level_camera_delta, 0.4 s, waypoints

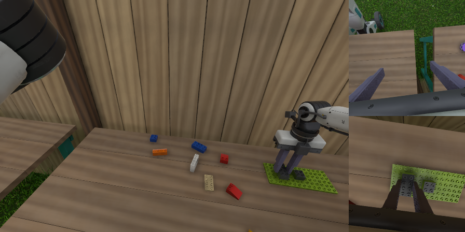R 411 515 406, 0 100 0, 98 0 -19, 30. L -470 295 222, 0 100 0, -99 0 11, 128. Base. Camera 552, 0 56 83, 100 0 0

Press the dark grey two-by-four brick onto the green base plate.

R499502500500500500470 L500500500 B500500500
